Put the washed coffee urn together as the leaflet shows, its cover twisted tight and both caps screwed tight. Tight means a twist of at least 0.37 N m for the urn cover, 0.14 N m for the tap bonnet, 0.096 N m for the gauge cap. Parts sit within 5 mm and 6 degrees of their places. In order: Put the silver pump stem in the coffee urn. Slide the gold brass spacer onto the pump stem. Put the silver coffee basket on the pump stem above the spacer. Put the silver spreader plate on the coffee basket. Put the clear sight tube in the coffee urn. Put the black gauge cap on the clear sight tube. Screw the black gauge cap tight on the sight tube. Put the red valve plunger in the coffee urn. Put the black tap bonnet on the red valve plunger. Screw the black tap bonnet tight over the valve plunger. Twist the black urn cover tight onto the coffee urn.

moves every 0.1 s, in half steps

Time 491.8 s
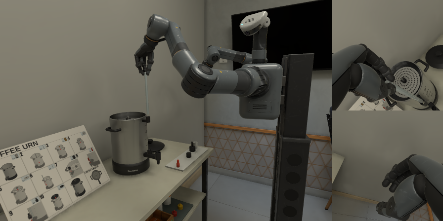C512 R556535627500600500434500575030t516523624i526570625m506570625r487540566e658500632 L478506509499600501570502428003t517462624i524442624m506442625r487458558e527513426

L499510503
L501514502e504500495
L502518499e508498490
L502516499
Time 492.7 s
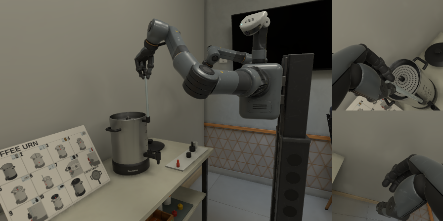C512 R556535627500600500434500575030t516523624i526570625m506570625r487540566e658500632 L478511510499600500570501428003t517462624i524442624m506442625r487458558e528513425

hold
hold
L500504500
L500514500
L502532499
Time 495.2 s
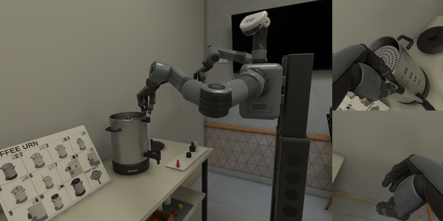C512 R556535627500600500434500575030t516523624i526570625m506570625r487540566e658500632 L477553509499600500570501428003t517462624i524442624m506442625r487458558e538528415

L500516500
L500512500
hold
hold
hold
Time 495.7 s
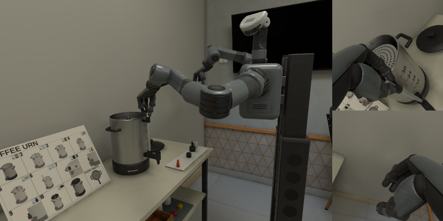C512 R556535627500600500434500575030t516523624i526570625m506570625r487540566e658500632 L477555509499600500570501428003t517462624i524442624m506442625r487458558e538529415

L500500500t500497499i500502499m500502499
L500500500502502499500t500501500i500501500m500501500
Li500499500m500499500
Lt500501500i500498500m500498500
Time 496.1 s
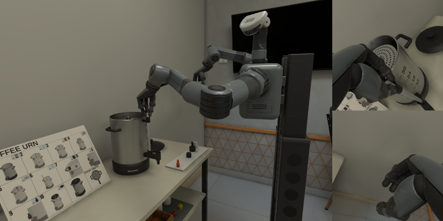C512 R556535627500600500434500575030t516523624i526570625m506570625r487540566e658500632 L477555509499600501569501428006t517463624i525442625m506441625r487458558e538529415

Lt500502500i500497500m500497500
Lt500503500i500496500m500497500
L500492500t500509500i501492500m500492500r500501503
L500482500t500514500i501487500m500487500r500501505
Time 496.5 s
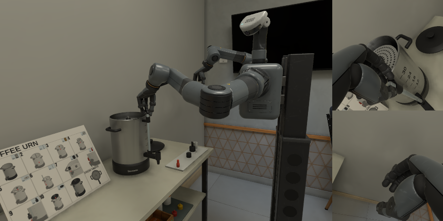C512 R556535627500600500434500575030t516523624i526570625m506570625r487540566e658500632 L477554509499600501569501428017t517469624i525435624m506435625r487458560e538528415

L503466501500504500500t500517500i502484500m500484500r500501505
L509452506500508500500t500514499r500501505
L533448529498518501500
L559458552499532498500m500499500
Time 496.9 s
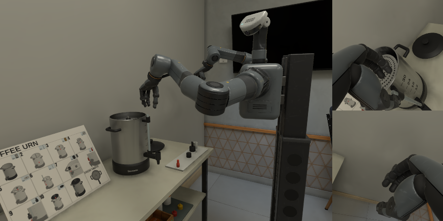C512 R556535627500600500434500575030t516523624i526570625m506570625r487540566e658500632 L482544513499600500561501421047t517484623i526422624m506421625r487460566e536526416

L577494565499544498500t500501500r500500501
L583536568500552500500r500500501
L576568561500556500500
L567586550501558497500
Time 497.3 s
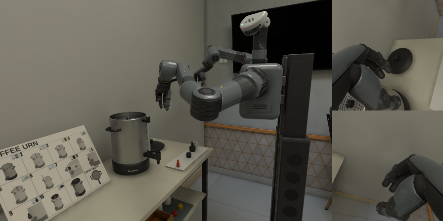C512 R557535627500600500434500575030t516523624i526570625m506570625r487540566e658500632 L499554527499600500525500403047t517485623i526421624m506422625r487460567e532531422

L558596543501560497500
L551600539502562499500
L547602537502562499500
L546604535500562500500
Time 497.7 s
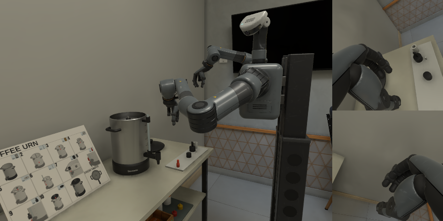C512 R556535627500600500434500575030t516523624i526570625m506570625r487540566e658500632 L511576536500600500479500402047t517485623i526421624m506422625r487460567e530543428

L545606533500562500500
L544608531500560500500
L542610533500556500500
L540608534501552502500
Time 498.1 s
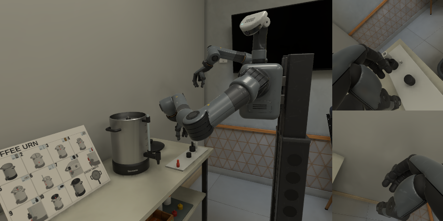C512 R556535627500600500434500575030t516523624i526570625m506570625r487540566e658500632 L520600543501600500439500421047t517485623i526421624m506422625r487460567e528554440

L537596529501542502500
L531578523500530500500
L520552516500520500500
L510528508501510502500
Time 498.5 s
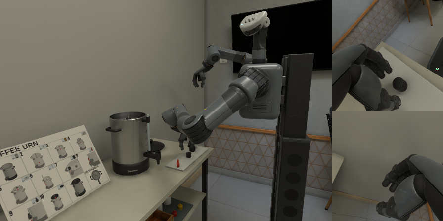C512 R556535627500600500434500575030t516523624i526570625m506570625r487540566e658500632 L526615548500600500423500436047t517485623i526421624m506422625r487460567e529560450

L504510502
hold
hold
L508504502
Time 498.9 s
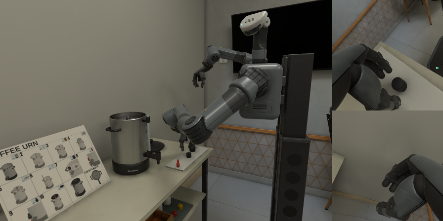C512 R556535627500600500434500575030t516523624i526570625m506570625r487540566e658500632 L526616548500600500423500436047t517485623i526421624m506422625r487460567e529561450

L518514505
L517532504
L510544501
L504538500
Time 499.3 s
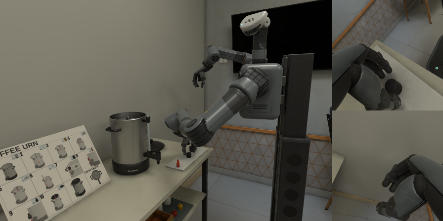C512 R556535627500600500434500575030t516523624i526570625m506570625r487540566e658500632 L530624549500600500423500436047t517485623i526421624m506422625r487460567e531564451

L500522500
L500510500
hold
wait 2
Lt500495500i500505500m500505500
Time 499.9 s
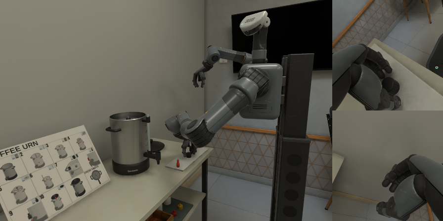C512 R556535627500600500434500575030t516523624i526570625m506570625r487540566e658500632 L530626549500600500423500436047t517485623i526421624m506422625r487460567e531565451

hold
Lt500495500m500506500
Lt500496500i500505500m500506500
Lt500496500m500506500
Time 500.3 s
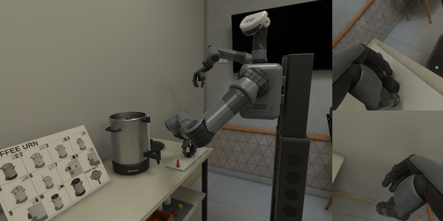C512 R556535627500600500434500575030t516523624i526570625m506570625r487540566e658500632 L530626549500600500423500436036t517480623i526427624m506428625r487460567e531565451

Li500504500m500506500
Lt500496500i500504500m500506500
Lt500496500i500504500m500506500
Lt500496500i500504500m500506500
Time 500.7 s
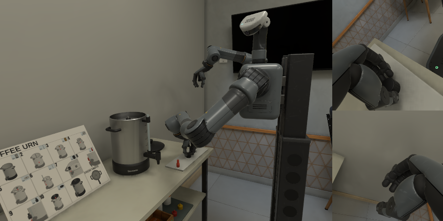C512 R556535627500600500434500575030t516523624i526570625m506570625r487540566e658500632 L529626549500600500423500436026t517476624i525432625m506435625r487460567e531565451

Lt500501500i500504500m500501499
Li500504500m500500499
Li500504500
Li500505500
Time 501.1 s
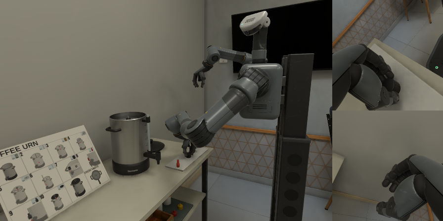C512 R556535627500600500434500575030t516523624i526570625m506570625r487540566e658500632 L529626549500600500423500436025t517477624i525436625m506436625r487460567e531565451

Li500505500
Lt500495499i500501499m500502499
Lt501490498i500501499m500503499r500500497
L500496500m500503499
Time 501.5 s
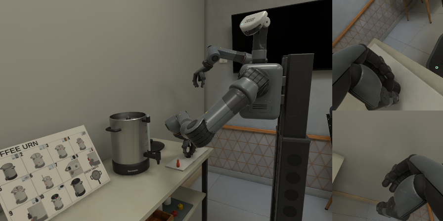C512 R556535627500600500434500575030t516523624i526570625m506570625r487540566e658500632 L529626549500600500423500436023t517476623i525437624m506436624r487460566e531565451

L500490500t501493499r500500497
L499476498t500495499i500503499r500500497e491486496
L497460499r500500497
L490436495r500500497
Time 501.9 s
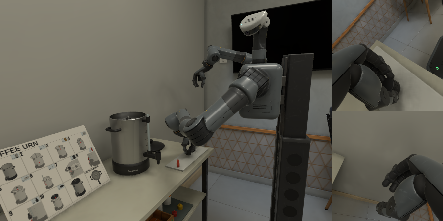C512 R556535627500600500434500575030t516523624i526570625m506570625r487540566e658500632 L529620549500600500423500436022t517475623i525437624m506436624r487460562e530562450

L476414489
L467402485499486498500
L462400484499460498500t501493499i500504499m500504499r500499498
L459406484500442500500
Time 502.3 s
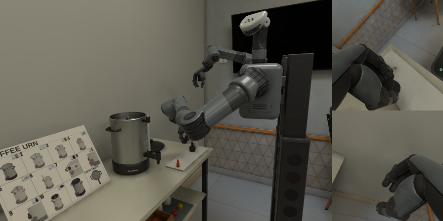C512 R556535627500600500434500575030t516523624i526570625m506570625r487540566e658500632 L523600546500600500433500426022t517475623i525437624m506436624r487459560e527555445

L458416482500432500500t501492499r500499498
L459424484501428497500r500499498
L460428485502428499500
L460432485500426500500
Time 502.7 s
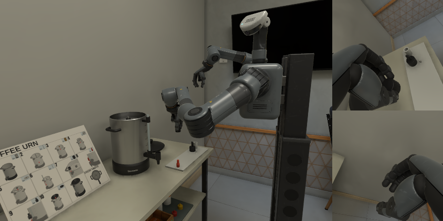C512 R556535627500600500434500575030t516523624i526570625m506570625r487540566e658500632 L513582542500600500480500402022t517475624i525437624m506437625r487458557e529549434

L460436482499426498500
L462438481500426500500
L462442481500426500500
L460444478502426499500
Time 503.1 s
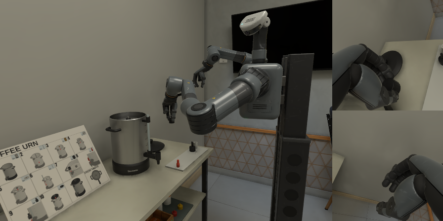C512 R556535627500600500434500575030t516523624i526570625m506570625r487540566e658500632 L505569538500600500536500407022t517475624i525437624m506437625r487458557e530544430

L459446476502426499500
L457446473500426500500
L455448470500426500500
L454452465500426500500
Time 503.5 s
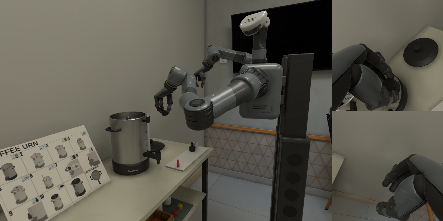C512 R556535627500600500434500575030t516523624i526570625m506570625r487540566e658500632 L495557532500600502580501440022t517475624i525437624m506437625r487458557e527541431

L453456459500426500500
L449460449498428501500e482474516
L447468439497428499500e485468507
L449478435499434498500e493458493
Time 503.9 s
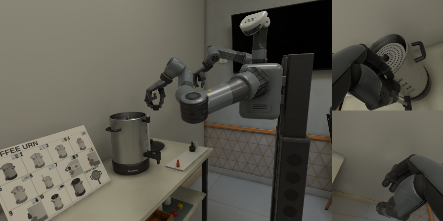C512 R556535627500600500434500575030t516523624i526570625m506570625r487540566e658500632 L484548521499600502600501491022t517475624i525437624m506437625r487458557e524535434

L456492435500444500500e502448477
L467500445498460501500t501494499e507454474
L481504467498478501500t501495499i500503499e505468485
L492504484500490500500r500500501e504480491
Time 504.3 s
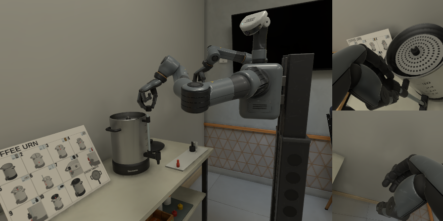C512 R556535627500600500434500575030t516523624i526570625m506570625r487540566e658500632 L477547510498600502597501522022t517475624i525437624m506437625r487458557e525526430

L497502495500496500500
Lm500503499r500500502
hold
hold
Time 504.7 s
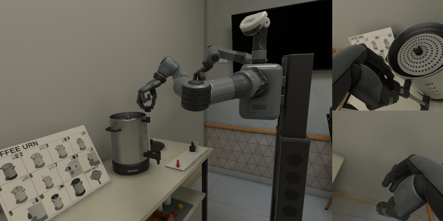C512 R556535627500600500434500575030t516523624i526570625m506570625r487540566e658501632 L476547509498600502597501524022t517476624i525437624m506437624r487458559e525525429

L499502503499500498500
L498504504496500498500e496490505
L498510504496500498500e499484498
L498516501e501488497
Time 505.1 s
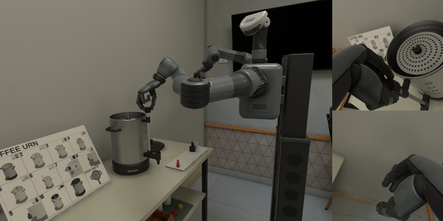C512 R556536627500600500434500575030t516523624i526570625m506570625r487540566e658500632 L476549510500600500597500524022t517476624i525437624m506437624r487458559e524523430

L500518500499500498500e500498500
L500516500
L500520500
L500518500
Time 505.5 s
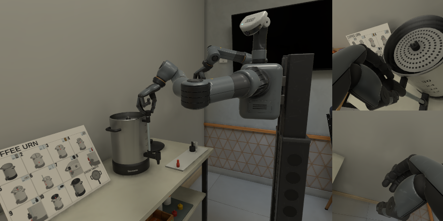C512 R556535627500600500434500575030t516523624i526570625m506570625r487540566e658500632 L476553510500600499597500524022t517476624i525437624m506437624r487458559e525524430

L500512500
L500508500
hold
L502502499
Lt499494499
Lt499493499r500500499
L502502499500502500500t500492498i500504499m500504498
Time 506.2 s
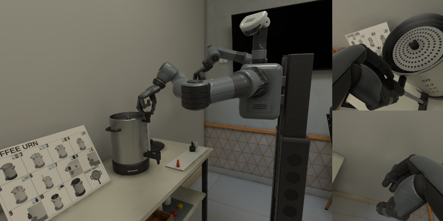C512 R556535627500600500434500575030t516523624i526570625m506570625r487540566e658500632 L476554510500600499597500524022t517475624i525437624m506437624r487458559e525525429

L502502499500514500500r500500498
L501500502500530500500
L501500502502556499500
L502502503501580497500t500493499
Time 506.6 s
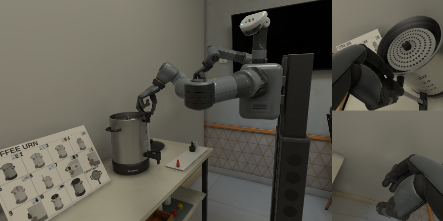C512 R556535627500600500434500575030t516523624i526570625m506570625r487540566e658500632 L476554510500600499600500500022t517475623i525438624m506437624r487458557e529523424

L502502503500594500500t500494499i500502500
L503502505500598500500t500493499i500503500e540472455
L503502505502600499500t501492499
L503502505502600499500i500504499
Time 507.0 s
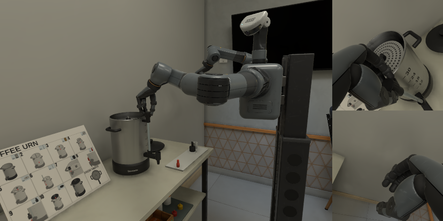C512 R556535627500600500434500575030t516523624i526570625m506570625r487540566e658500632 L476555511500600499575499434022t516476623i525438625m506437624r487458557e537518415

L502502503500600500500t502491499i500503499r500499500
L502502503500600500500
L503502505501600497500t501490498
L505502504499600498500
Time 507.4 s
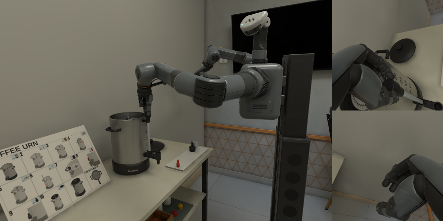C512 R556535627500600500434500575030t516523624i526570625m506570625r487540566e658500632 L477555511499600499510500400022t517477624i525439624m506438623r486457557e533521419

L505502504500602500500
L505502504499602498500
L507500503499598498500
L505500504499590498500
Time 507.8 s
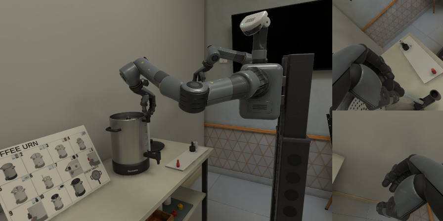C512 R556535627500600500434500575030t516523624i526570625m506570625r487540566e658500632 L478555510499600501439500421022t517477624i525439624m506439623r486457557e522527434

L505500504497568499500e469496560
L505500504497544499500e482484535
L504500502498522501500
L502500503
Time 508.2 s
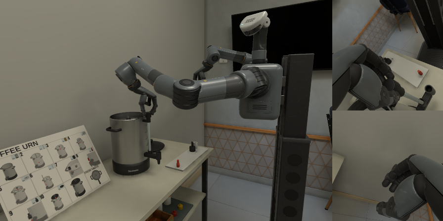C512 R556535627500600500434500575030t516523624i526570625m506570625r487540566e658501632 L478555510499600501415500447022t518477624i525439624m506439623r486457557e518525442

hold
Lt498490498m500501500r500500499
Lt499492499i500502500
L502500503497502499500t500497500i500501500r500501500
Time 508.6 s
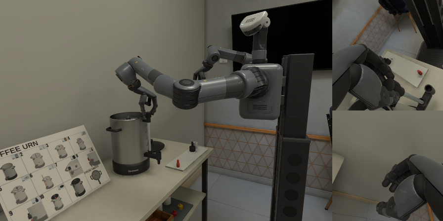C512 R556535627500600500434500575030t516523624i526570625m506570625r487540566e658501632 L478555510499600501415500448022t518477624i525438625m506438624r486457556e518525442

Lt500501500i500499500m500500499r500500501e500490500
Lt500501500m500499500
L501500502498498501500t500501500i500497500m500497500e499488498
L500502500498488501500t500501499i500497500m500497500e504490488
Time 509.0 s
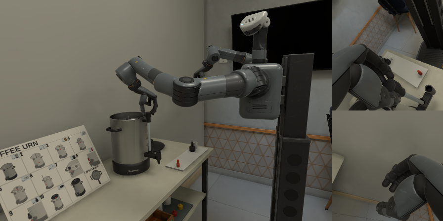C512 R556535627500600500434500575030t516523624i526570625m506570625r487540566e658500632 L478555511499600501415500447027t518480624i525437625m506437624r486457557e518523442

L500500500498470501500t499504499i501492500m500492500r500501501
L500500500500444500500i501491500m500492501r500501504
L499500498500420500500t498503500m500493501r500501505
L499500498500408500500t499499500r500501505
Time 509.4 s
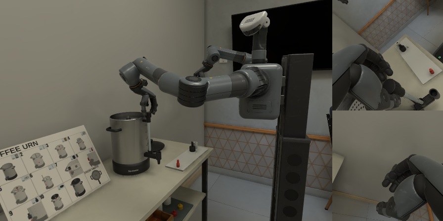C512 R556535627500600500434500575030t516523624i526570625m506570625r487540566e658500632 L478555511499600499449499414039t517484623i526428625m506428624r487458561e523522433

L499500498500402500500t499497500m500498500r500501505
L499500498500400500500t500496500r500501504
L497500499501400502500r500501503
L498500501501402502500
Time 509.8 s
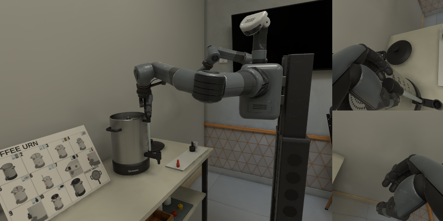C512 R556535627500600500434500575030t516523624i526570625m506570625r487540566e658500632 L477555511500600499522499402037t517480623i526427625m506427624r487460566e534517418

L500500500501406502500
L499500498501406502500
L499500498501406502500
L497500499501404502500
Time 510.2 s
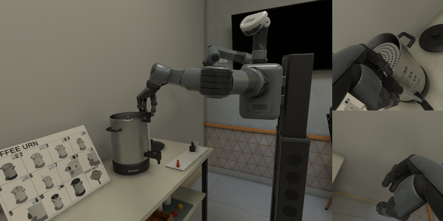C512 R556535627500600500434500575030t516523624i526570625m506570625r487540566e658500632 L477555510501600499580499441036t517480623i526427625m506427624r487460566e538513414

L497498499501400502500
L497498499501402502500e456522542
L497500499498408501500e449512554
L499498498498428501500
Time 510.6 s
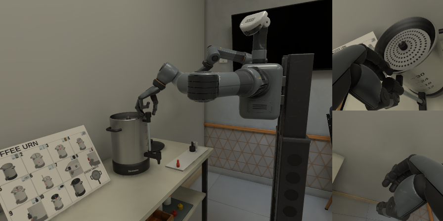C512 R556535627500600500434500575030t516523624i526570625m506570625r487540566e658500632 L477555510500600501600500507036t517480623i526427625m506427624r487460566e530517422

L500498500498454501500
L499500498498476501500
L501500497
hold
